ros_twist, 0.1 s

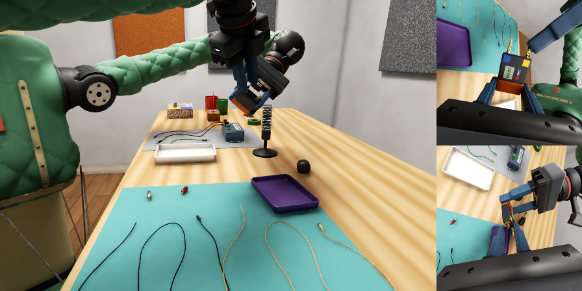R 650 361 240, -21 51 -83, 14 86 49, 21. L 600 409 185, -4 -79 -61, -63 -45 63, 49. Camera 1012 -82 285, -68 67 -31, 70 71 0

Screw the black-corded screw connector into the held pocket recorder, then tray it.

right_twist: {linear: {x: 0.002, y: 0.010, z: -0.009}, angular: {x: 0.78, y: 0.02, z: 0.96}}
right_gripper: {position: 0.021}
left_twist: {linear: {x: -0.007, y: 0.009, z: -0.001}, angular: {x: 0.00, y: 0.00, z: 0.00}}
left_gripper: {position: 0.040}
